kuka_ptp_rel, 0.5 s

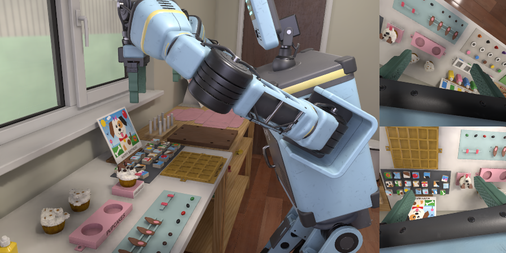R joints 136 43 -77 99 117 -112 67, 426 -208 416, -1 7 -100, 3 100 7, 110. L joints 138 32 -82 78 109 -115 52, 504 203 437, 0 0 -100, 0 100 0, 110. Torso joints 453. Base. Camera 365 1017 605, 1 -95 -30, -100 -1 2

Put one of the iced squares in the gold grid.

R: PTP_REL {A1 -17.36, A2 5.51, A3 4.73, A4 0.07, A5 -13.03, A6 5.88, A7 -6.28}
L: PTP_REL {A1 -0.50, A2 0.13, A3 0.01, A4 0.25, A5 -0.13, A6 0.18, A7 0.04}
SET_torso({t1 1.9})
